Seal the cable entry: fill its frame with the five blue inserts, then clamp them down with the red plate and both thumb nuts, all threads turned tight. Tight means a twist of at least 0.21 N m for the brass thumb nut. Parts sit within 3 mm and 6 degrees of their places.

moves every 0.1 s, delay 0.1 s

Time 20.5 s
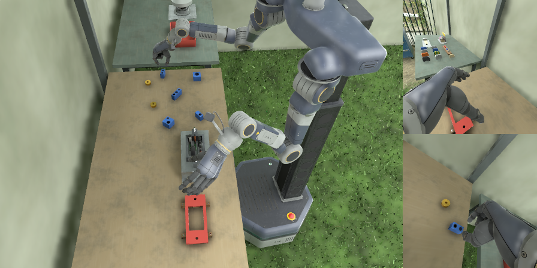C551 R447770590500600500402500519015t515525624i516568625m506544574r490540566l479539559e550734590 L486728394430572506516507599096t515512623i521394624m504394625r487393622l472396602e577750438

L513513470503489506500
Rr499500500l500501500 L508507483502494503500
L504502493500497501500
hold
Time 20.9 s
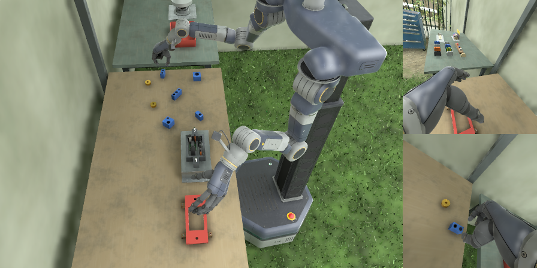C551 R447770590500600500402500519020t515522624i515571625m506544574r490540566l478539559e550734590 L491733382425566498501503600096t515512623i521394624m504394625r487393622l472396602e582750441

L500500501500500500500
hold
hold
hold
R502498499 L502499499
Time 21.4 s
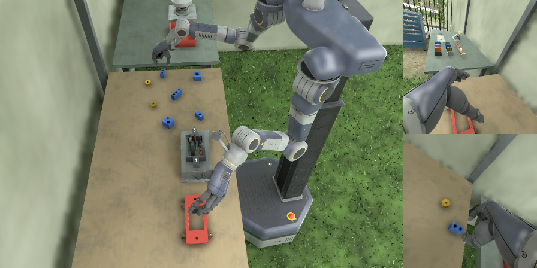C551 R447770590500600500402500519020t515522624i515571625m506544574r490540566l478539559e550734590 L490733382425566498500503600096t515512623i521394624m504394625r487393622l472396602e582750441

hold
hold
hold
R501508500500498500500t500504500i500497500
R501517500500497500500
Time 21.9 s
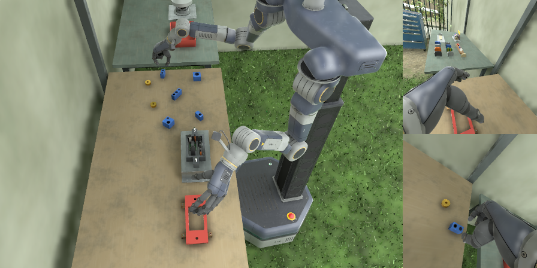C551 R448769590500600500402500519020t515522624i515571625m506544574r490540566l478539559e550735590 L490733382425566498500503600096t515512623i521394624m504394625r487393622l472396602e582750441

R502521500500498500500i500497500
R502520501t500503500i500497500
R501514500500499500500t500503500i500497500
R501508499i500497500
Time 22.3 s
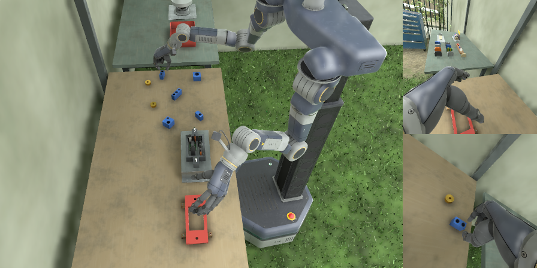C551 R448778590500600500401500516014t515526624i516568625m506544574r490540566l478539559e551736588 L490733382425566498500503600096t515512623i521394624m504394625r487393622l472396602e582750441

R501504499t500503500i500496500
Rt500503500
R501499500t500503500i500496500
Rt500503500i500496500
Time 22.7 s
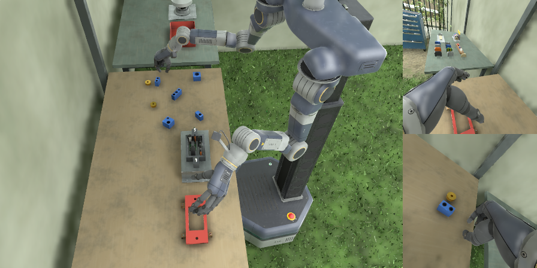C551 R448781590501600500401501515009t515530624i516564625m506544574r490540566l478539559e551737587 L490733382425566498500503600096t515512623i521394624m504394625r487393622l472396602e582750441

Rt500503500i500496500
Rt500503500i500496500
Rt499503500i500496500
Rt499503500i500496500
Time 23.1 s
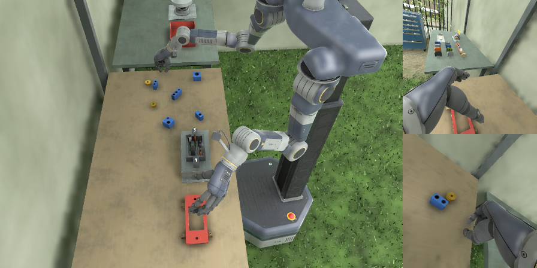C551 R448781590500600500401500515003t516533624i516559625m506544574r490540566l478539559e551737587 L490733382425566498500503600096t515512623i521394624m504394625r487393622l472396602e582750441

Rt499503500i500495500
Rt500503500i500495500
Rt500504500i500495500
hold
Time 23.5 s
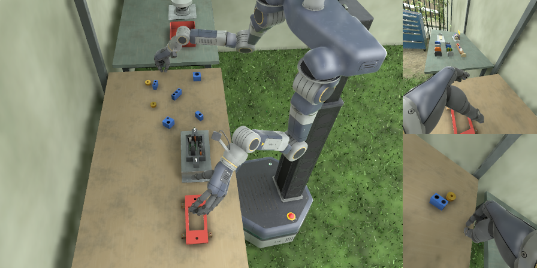C551 R448781590500600500401500515000t515537624i516554626m506544574r490540566l478539559e551737587 L490733382425566498500503600096t515512623i521394624m504394625r487393622l472396602e582750441

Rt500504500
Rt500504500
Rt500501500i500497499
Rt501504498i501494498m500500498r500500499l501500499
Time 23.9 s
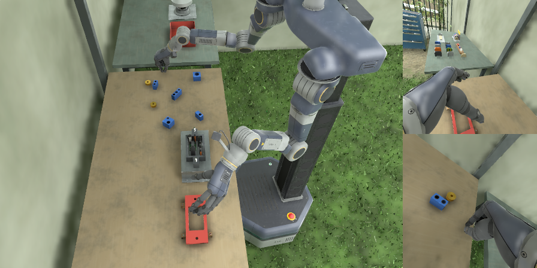C551 R448781590500600500401500515000t515540625i516552626m506544574r490540566l478539559e551737587 L490733382425566498500503600096t515512623i521394624m504394625r487393622l472396602e582750441

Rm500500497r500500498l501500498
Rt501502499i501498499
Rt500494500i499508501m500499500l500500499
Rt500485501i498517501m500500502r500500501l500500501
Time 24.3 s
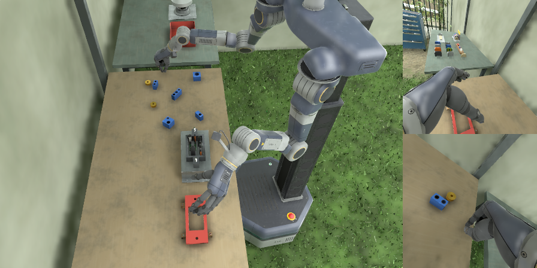C551 R448781590500600500401500515000t515539624i517551625m506544572r490540564l479539558e551737587 L490733382425566498500503600096t515512623i521394624m504394625r487393622l472396602e582750441

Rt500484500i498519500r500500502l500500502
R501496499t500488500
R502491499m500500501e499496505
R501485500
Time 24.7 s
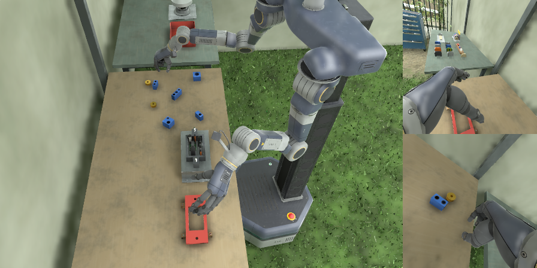C551 R448780590500600500401500515018t515523624i515570626m506544574r490540566l479539559e551737587 L490733382425566498500503600096t515512623i521394624m504394625r487393622l472396602e582750441

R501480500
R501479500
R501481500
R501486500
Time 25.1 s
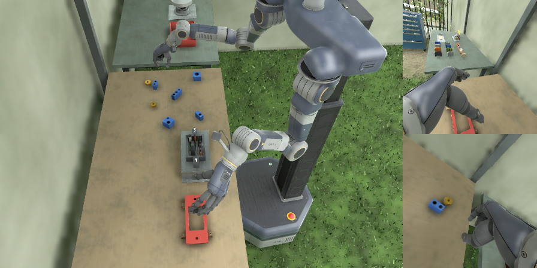C551 R448772590500600500401500515020t515522624i515571626m506544574r490540566l479539560e551735590 L490733382425566498500503600096t515512623i521394624m504394625r487393622l472396602e582750441

hold
hold
R500499497
R497496488
